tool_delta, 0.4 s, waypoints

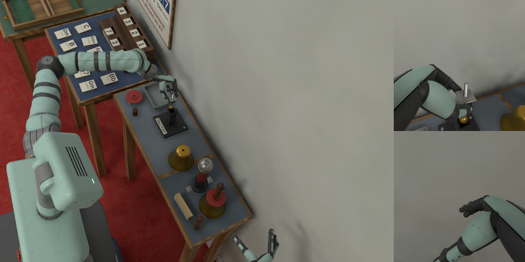R 283 1047 307, -15 31 94, 98 -6 17, 81, tips 13 -10 103, 18 89 104, 3 90 105. L 60 1240 874, 33 71 -62, -88 0 -47, 7, tips 13 -24 104, 13 -50 105, 5 -38 53. Base. Camera 1416, 11 85 51, 99 -12 0

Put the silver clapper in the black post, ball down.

R500500500500500500500 L498497501500501500493t501495499i501506498m500500499
